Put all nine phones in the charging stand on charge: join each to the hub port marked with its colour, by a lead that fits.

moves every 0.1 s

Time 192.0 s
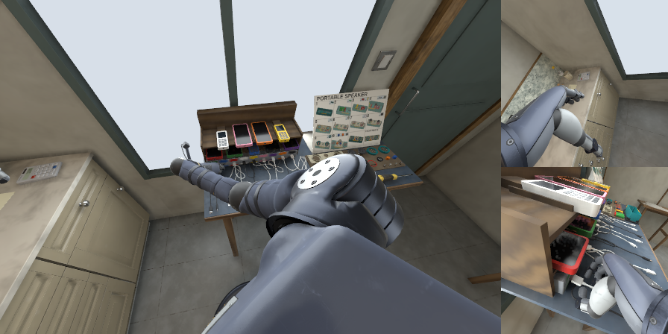C549 R456670382497591541599496516010t517529607i517565608m506543571r490541562l478540556e497614313 L382558299500600500580500439096t515512623i521394624m504394625r487393622l472396602e389556219 E447550

Rr500500502l500500502
R501500499t500504500i500496500m500500502r500499504l501499503
Rt500505500i501495500
Ri501495500
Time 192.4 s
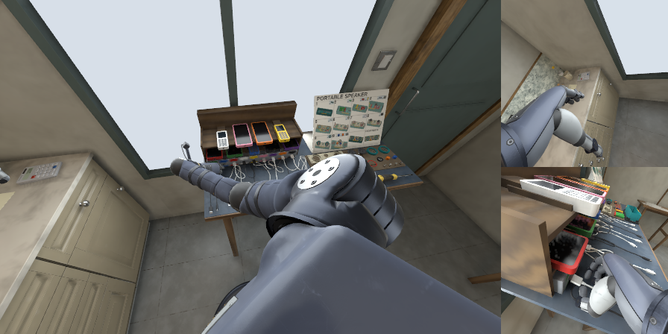C549 R456670382497591541599496516005t517532607i518562608m506543574r490540566l479539560e497615313 L382558299500600500580500439096t515512623i521394624m504394625r487393622l472396602e389556219 E447550

Ri501495500
Rt500501500i500495500
Rt500502500i500495500
R500499501t500503500i500495500
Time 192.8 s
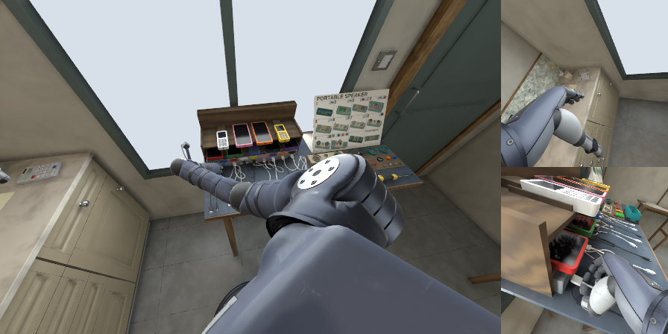C549 R456670382497591541599496516000t517535607i519556608m506543574r490540566l479539560e497615313 L382558299500600500580500439096t515512623i521394624m504394625r487393622l472396602e389556219 E447550

Rt500501500i500497500
R500498502t501506496i501493495m500500499r500500499l500500499
R499499504t502514491i503486490m500500497r500500497l501500497
R499499506t504521486i505481485m500500497
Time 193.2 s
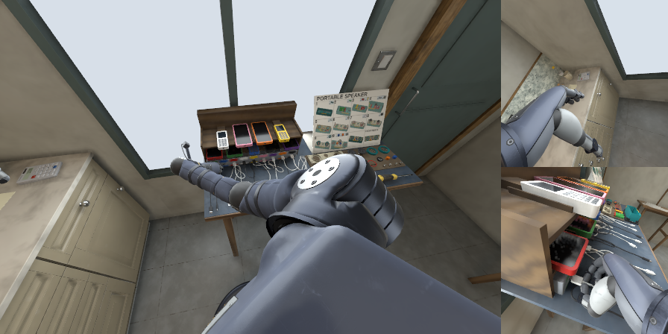C549 R456669382497591541599496516000t517537605i519553607m506543573r490540565l479539559e497614314 L382558299500600500580500439096t515512623i521394624m504394625r487393622l472396602e389556219 E447550

R498500507t504522486i505480485m500500497r500500497l501500497
R498500509500499500500t504520487m500500497r500500497l501500497
R498500509m500500497r500500497
R498500507t504520487i505480486m500500497r500500497l500500498
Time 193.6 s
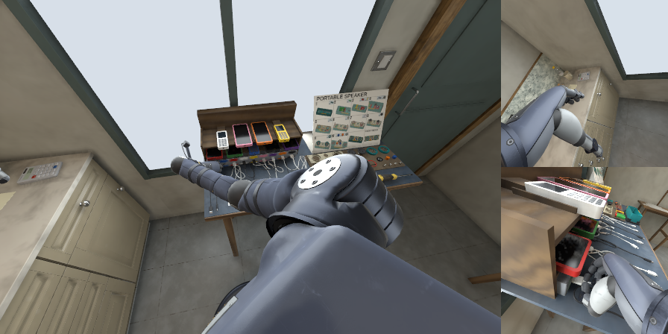C549 R456670384497591541599496516000t517540604i519552606m507543568r490540561l479539555e496613315 L382558299500600500580500439096t515512623i521394624m504394625r487393622l472396602e389556220 E447550

R498500507m500500497r500501497l500500498
R498500507500500500500
Ri505479485m500500497r500501498l500501498
hold
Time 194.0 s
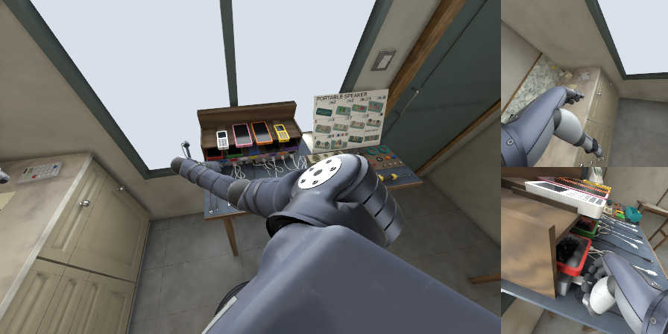C549 R456670385498591541599496516000t517540604i519552606m507544566r490540558l479539553e495613315 L382558299500600500580500439096t515512623i521394624m504394625r487393622l472396602e389556220 E447550

hold
R499499505t503514492i503486491m500500502r500500501l500500501
R499499503t501501500i500499498m500500505r500500504l500499503
R499500501t501492502i499509501m500500509r500500508l500499506
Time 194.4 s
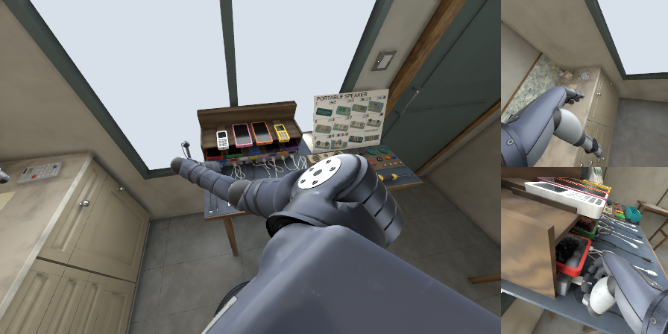C549 R456669384497591541599496516000t517539604i519553606m507543565r490541558l478540553e496613315 L382558299500600500580500439096t515512623i521394624m504394625r487393622l472396602e389556220 E447550

R500500499t501491502i499511501
R501498498t501491503i499510502m500500505
R502496496t500496501i499505501r500500502l501500502
R502494493t500499500i499500500
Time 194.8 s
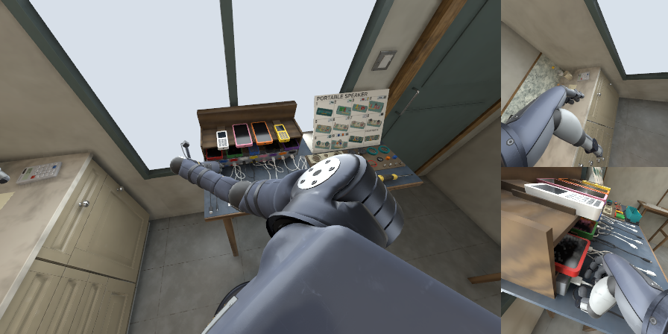C549 R456669383497591541599496516009t518530607i518564608m507543574r490541565l478539558e497614313 L382558299500600500580500439096t515512623i521394624m504394625r487393622l472396602e389556219 E447550

R502494489500499500500t500501499i500499500l500500501
R502493485500497500500
R503492482500493500500i500499500
R504492482500484500500e533517493
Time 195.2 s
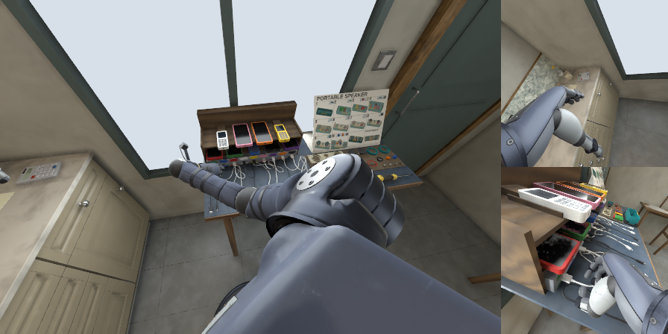C549 R457666378496591541598496520008t518530606i518564608m507543574r490540566l479539559e503619310 L382558299500600500580500439096t515512623i521394624m504394625r487393622l472396602e389556219 E447550

R504493481500474500500
R504495481500468500500
R504496482500465500500
R503496482500463500500e556503505
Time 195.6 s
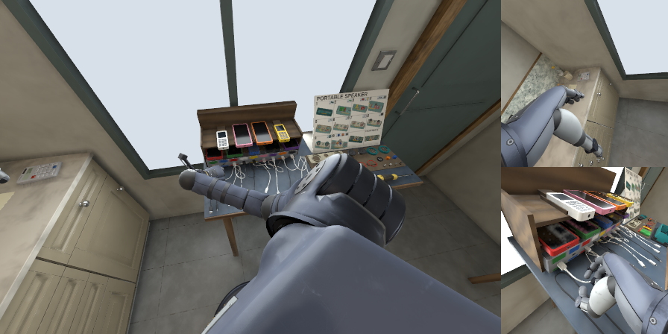C549 R458663368477591534578496563007t518531606i518563608m507543574r490540566l478539559e524626308 L382558299500600500580500439096t515512623i521394624m504394625r487393622l472396602e389556219 E447550

R502497483500463500500e556496510
R501498483500464501500e553490512
R501498484500464501500e550484514
R501497484500463501500e547479518
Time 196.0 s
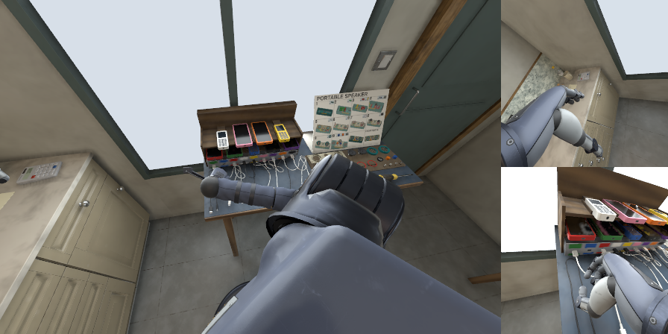C549 R458661360463591517532496595007t518531606i518563608m507543574r490540566l478539559e548622313 L382558299500600500580500439096t515512623i521394624m504394625r487393622l472396602e389556219 E447550

R500498484500463501500e543473522
R500498485500464501500e537468525
R500498486499464501500
R499499486499463501500
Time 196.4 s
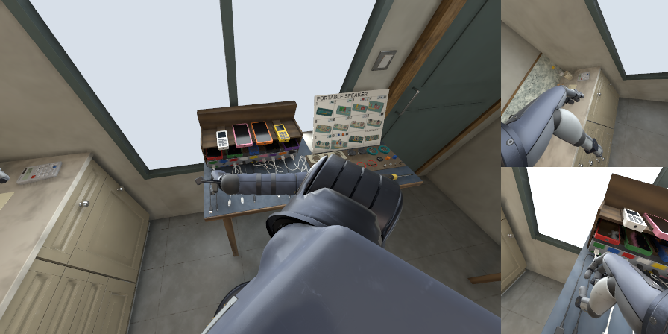C549 R458661352459591497483495599007t518531606i518563608m507543574r490540566l478539559e564609324 L382558299500600500580500439096t515512623i521394624m504394625r487393622l472396602e389556219 E447550

R499499486499463500500
R500499486499463500500
R500500487499465501500
R500500491500471501500
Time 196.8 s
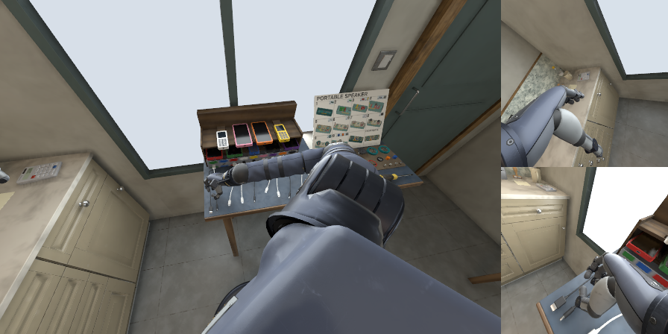C549 R458661343469591472428497569007t518531606i518563608m507543574r490540566l478539559e567592337 L382558299500600500580500439096t515512623i521394624m504394625r487393622l472396602e389556219 E447550

R500500495500478501500
R500501495499480501500
R499502495499481500500
R499503496500483500500
